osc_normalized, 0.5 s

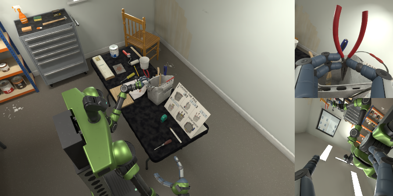R 255 -386 542, -6 100 5, -83 -2 -55, 122, tips 0 -70 145, 12 69 147, -12 69 146. L 631 438 312, 97 23 4, 20 -91 38, 10, tips 0 13 128, 12 -15 129, -12 -11 130. Base. Camera -17 -667 1565, 32 56 -77, 86 -50 -1

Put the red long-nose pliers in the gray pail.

[0.000, 0.002, 0.001, 0.000, 0.000, 0.000, -0.93, 0.000, 0.000, 0.000, 0.000, 0.000, 0.000, 0.000, 0.000, 0.000, 0.005, -0.040, -0.105, -0.008, 0.019, -0.112, 1.00, 0.000, 0.000, 0.000, 0.000, 0.000, 0.000, 0.000, 0.000, 0.000, 0.000, 0.000, 0.000]
